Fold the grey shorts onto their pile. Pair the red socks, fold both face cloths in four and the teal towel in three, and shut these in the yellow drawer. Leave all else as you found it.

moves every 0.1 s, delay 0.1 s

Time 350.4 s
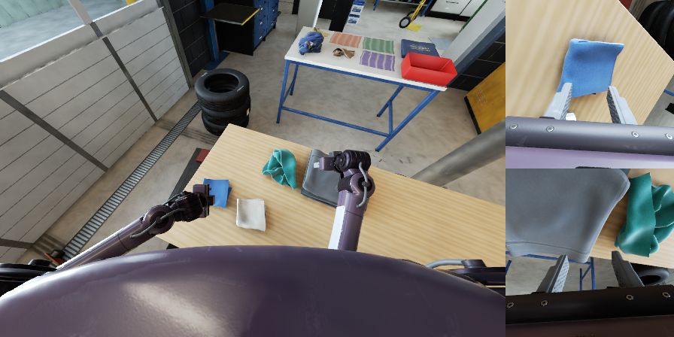C557 R577650349500586550400500500060e548621238 L457661320500586550499450586049e390597233 E500558

hold
hold
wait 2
L502500499
hold
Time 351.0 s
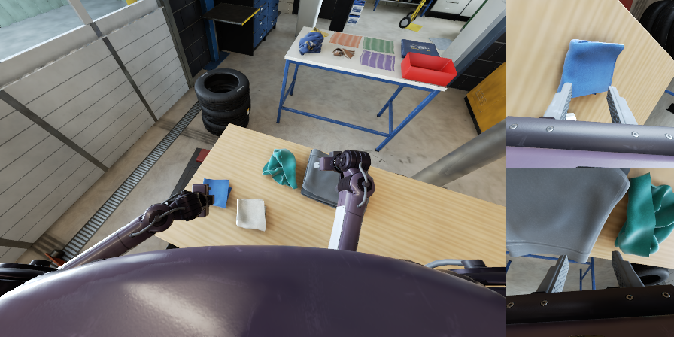C557 R577650349500586550400500500060e548621239 L457661320501586550500450586049e391598233 E500558

L501499499500500501500
hold
L500499499500500500500
L500500499
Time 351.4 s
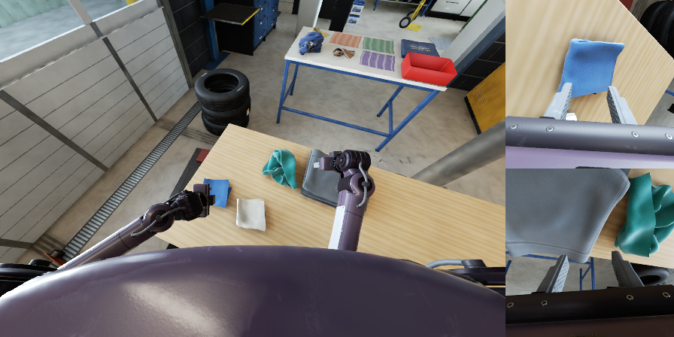C557 R577650349500586550400500500060e548621238 L457661320500587550500450587049e391598233 E500558

R498500499
R491501500498500501500
R480503501496499501500
R469506501494499502500
